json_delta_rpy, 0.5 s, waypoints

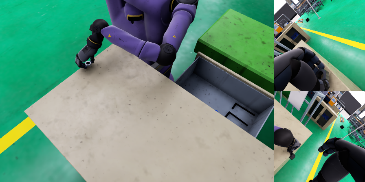R 409 -38 1304, 0 0 -100, 100 0 0, 83, tips 17 -11 104, 26 92 107, 7 92 107. L 565 63 1023, -1 0 -100, -98 21 1, 25, tips 17 -19 105, 26 -60 106, 7 -60 106. Camera 838 630 1742, -38 -34 -86, -67 74 0

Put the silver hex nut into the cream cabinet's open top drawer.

{"right": {"position": {"x": -0.3, "y": 0.0, "z": 0.1}, "rotation": {"roll": 0.0, "pitch": -0.1, "yaw": 0.0}}, "left": {"position": {"x": -3.9, "y": 9.0, "z": 38.3}, "grip": 0.13, "thumb": {"thumb_x": 0.9, "thumb_y": -11.9, "thumb_z": -1.8}, "index": {"index_x": 0.0, "index_y": 8.9, "index_z": -1.9}, "middle": {"middle_x": 0.0, "middle_y": 4.9, "middle_z": -0.9}}}
